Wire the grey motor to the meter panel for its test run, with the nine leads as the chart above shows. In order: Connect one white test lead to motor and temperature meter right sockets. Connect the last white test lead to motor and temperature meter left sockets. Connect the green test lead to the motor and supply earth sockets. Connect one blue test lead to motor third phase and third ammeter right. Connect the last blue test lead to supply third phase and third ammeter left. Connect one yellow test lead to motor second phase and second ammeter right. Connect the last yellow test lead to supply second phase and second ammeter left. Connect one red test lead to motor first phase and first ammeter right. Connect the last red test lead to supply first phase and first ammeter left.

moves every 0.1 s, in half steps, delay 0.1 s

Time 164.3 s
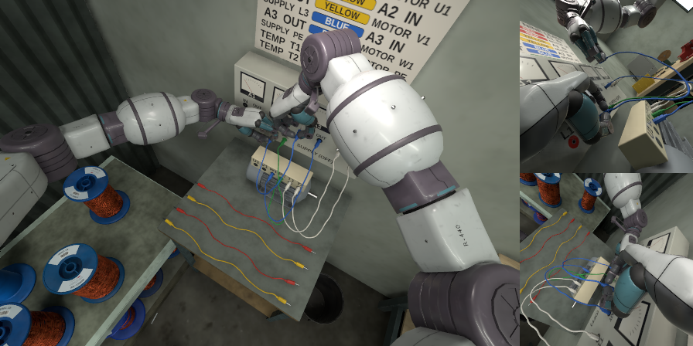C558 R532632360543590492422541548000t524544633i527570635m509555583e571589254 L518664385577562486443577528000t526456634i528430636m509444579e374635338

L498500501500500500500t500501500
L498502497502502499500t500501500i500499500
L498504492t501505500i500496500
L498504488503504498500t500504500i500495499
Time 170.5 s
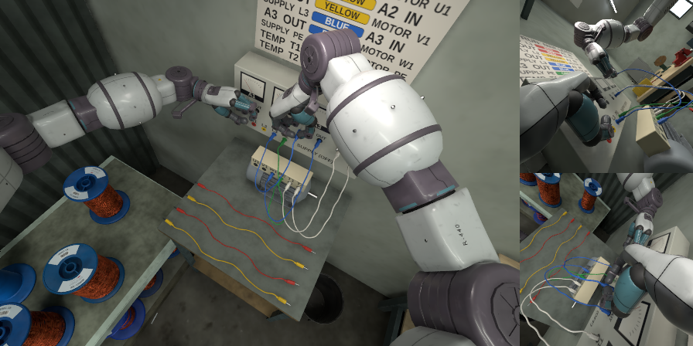C558 R532632360543590492422541548000t524544633i527570635m509555583e571589254 L499652392577562486445577532007t524461633i526422635m508445593e362628338

L461510488495488507500e440486488
L447516484493482511500
R500502500 L438520480490476515500
R503508501 L434526478489472518500
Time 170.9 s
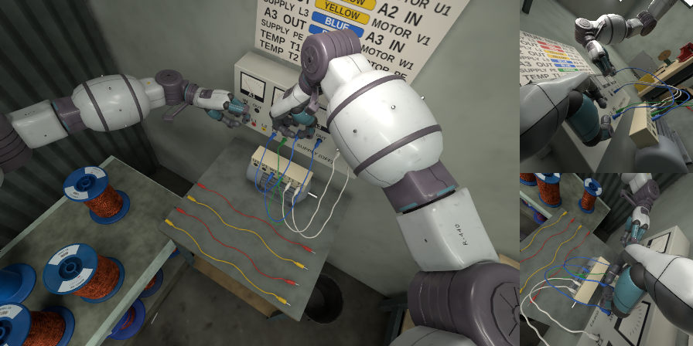C558 R532632360542590492422541547000t524544633i527570635m509555583e571589254 L492654391575566491437574524007t524461633i526422635m508445593e350625336

R509524504 L440528479489470518500
R516536507 L446532482489470518500
R520548511e499516503 L452534484490472519500
R521552516 L453532483490472519500
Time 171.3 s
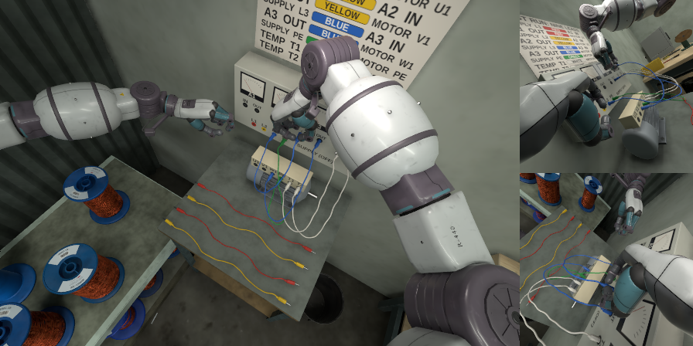C558 R534637361543590491422541548000t524544633i527570635m509555583e571592254 L479661386566575501425566503007t524461633i526422635m508445593e331619329

R518546515 L453534483489470520500
R512538514t500503499 L453534483488472519500
R508522509 L463524487492478514500
R503514505 L472520491495482512500
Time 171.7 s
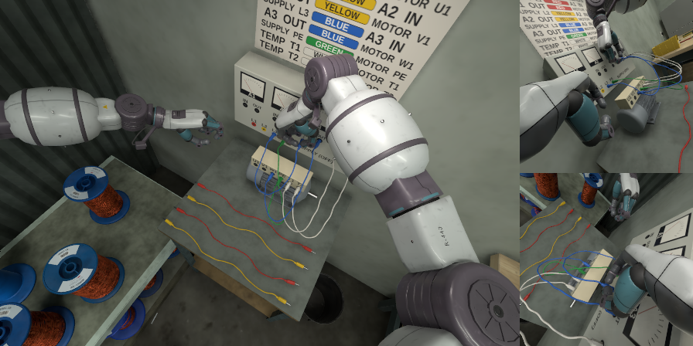C558 R538647364542590491422541547000t524544633i527570635m509555583e570596255 L468668383554584507419555480007t524461633i526422635m508445593e322608325

R505508504 L477516492495486512500
R505508504 L478516494494486510500
R502506503 L479518491494486510500
R501504502 L481518490494488510500
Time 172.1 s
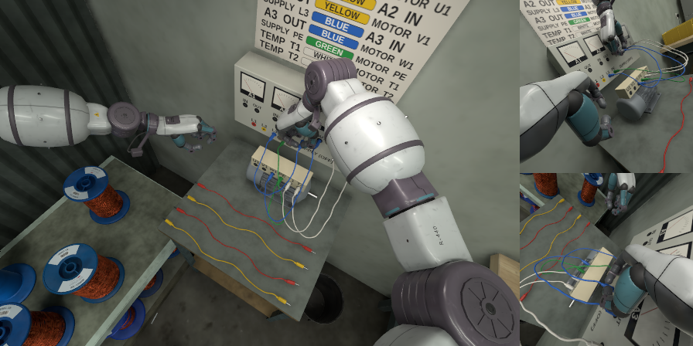C558 R538649365543590491422541547000t524544633i527570635m509555583e570597255 L462672381547588510418548468007t524461633i526422635m508445593e320596325

L482514492494488510500
R501502502 L480516493494486510500
L483516491496486509500
L484518488497486511500e526448508
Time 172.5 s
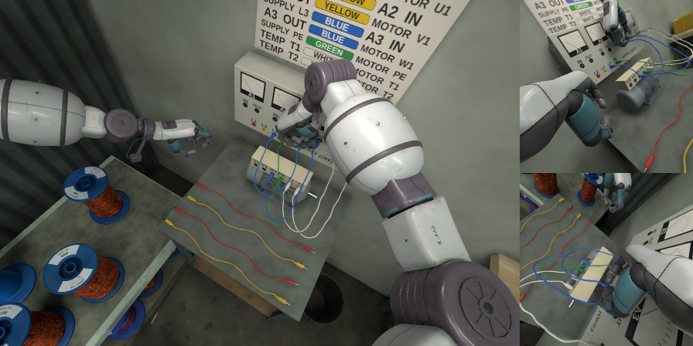C558 R538650366543590491422541548000t524544633i527570635m509555583e569598255 L458676379541591510419541458007t524461633i526422635m508445593e323583326

L485520486495486512500e514470504
L485520486495486512500e508488502
L487522482494484513500e503492501
R499504498 L483536470490478515500e510496506
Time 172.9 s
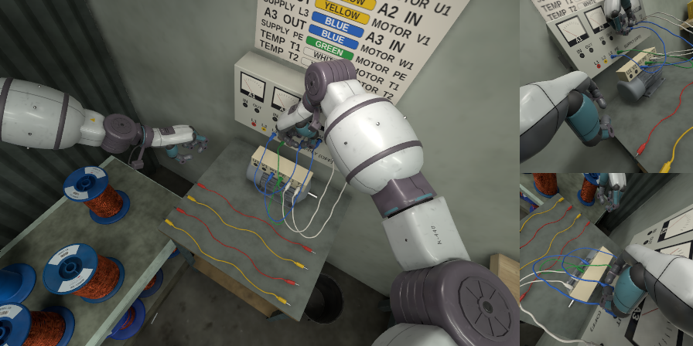C558 R539650366543590492422541548000t524544633i527570635m509555583e569597255 L454680377533594512422534448007t524461633i526422635m508445593e325576327

L484540463489472518500e514498508
L479550459489470520500e516508512
Rt501504498i501496498m500500499 L484538463490470519500e513512511
Rm500500498 L479548459489470520500e514530513
